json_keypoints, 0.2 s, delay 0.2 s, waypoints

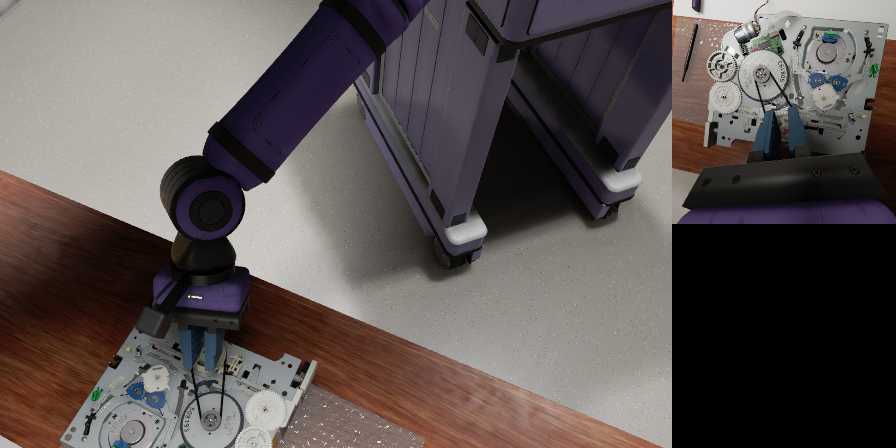R 712 -894 100, 51 -27 -82, -45 -89 1, 13. Camera 1018 -842 780, -51 19 -84, 35 94 0
{"arm": {"points": [650.4, -861.5, 198.3, 719.3, -878.9, 100.2, 704.2, -908.7, 100.6]}}

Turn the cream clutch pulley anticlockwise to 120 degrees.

{"arm": {"points": [649.6, -861.5, 196.8, 720.2, -875.1, 98.3, 700.9, -912.9, 98.9]}}
